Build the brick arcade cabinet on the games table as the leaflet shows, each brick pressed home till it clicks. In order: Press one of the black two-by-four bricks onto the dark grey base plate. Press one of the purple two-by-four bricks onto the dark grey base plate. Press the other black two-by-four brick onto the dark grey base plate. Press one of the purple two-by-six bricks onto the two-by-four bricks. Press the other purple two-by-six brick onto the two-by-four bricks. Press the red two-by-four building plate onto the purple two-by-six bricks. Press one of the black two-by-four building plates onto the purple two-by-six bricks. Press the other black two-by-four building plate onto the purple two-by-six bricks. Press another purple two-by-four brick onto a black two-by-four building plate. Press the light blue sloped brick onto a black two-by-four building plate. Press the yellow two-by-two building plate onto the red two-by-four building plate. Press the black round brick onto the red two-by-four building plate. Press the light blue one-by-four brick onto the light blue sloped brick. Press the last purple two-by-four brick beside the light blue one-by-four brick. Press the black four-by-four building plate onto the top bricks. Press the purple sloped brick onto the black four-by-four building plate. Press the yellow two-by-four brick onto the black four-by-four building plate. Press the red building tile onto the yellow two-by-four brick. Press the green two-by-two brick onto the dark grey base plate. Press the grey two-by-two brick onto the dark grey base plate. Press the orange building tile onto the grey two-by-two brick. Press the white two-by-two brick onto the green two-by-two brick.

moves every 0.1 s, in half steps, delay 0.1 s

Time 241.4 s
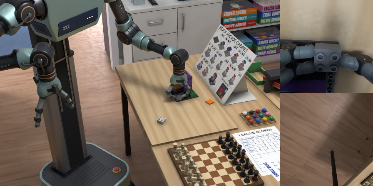C533 R419694525500600500563500578126t500425646i512574647m488574647e341646530 L543769658499600498406499466026t500523629i512480630m488480630e481696705

L498518501
hold
L497508502
L497498502
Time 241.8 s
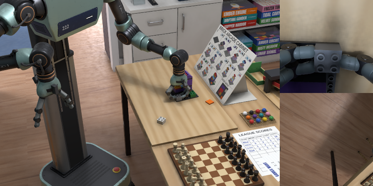C533 R419694525500600500563500578126t500425646i512574647m488574647e341646530 L543769658500600498406499466026t500523628i512480629m488480629e481696705

L497498502
hold
hold
L498498501t500489495i500509497m500510497
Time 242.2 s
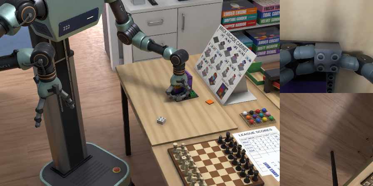C533 R419694525500600500563500578126t500425646i512574647m488574647e341646530 L543769658499600498406499466026t500523629i512480630m488480630e480696705

L498496501t500496499i500503499m500504499
Lt500501500i500499500m500499500
L498494501t500502500i500498500m500498500
L498484501t500503500i500497500m500497500
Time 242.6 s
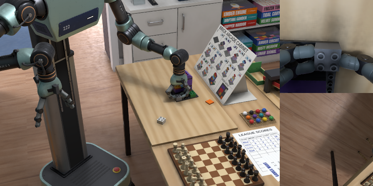C533 R419694525500600500563500578126t500425646i512574647m488574647e341646530 L543768658499600498406498466029t500525630i512478630m488478631e480696705

L498474501t500504499i500496499m500496499
L500468503i500496500m500495500
L500470503t500502500
L501478502i500498501
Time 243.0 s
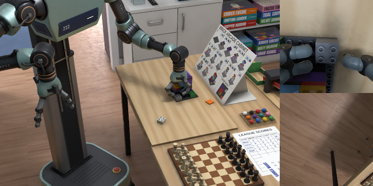C533 R419694525500600500563500578126t500425646i512574647m488574647e341646530 L543763658499600498406499466037t500528629i512474630m488474630e481695708

hold
L500498500
Li500499500
hold
hold
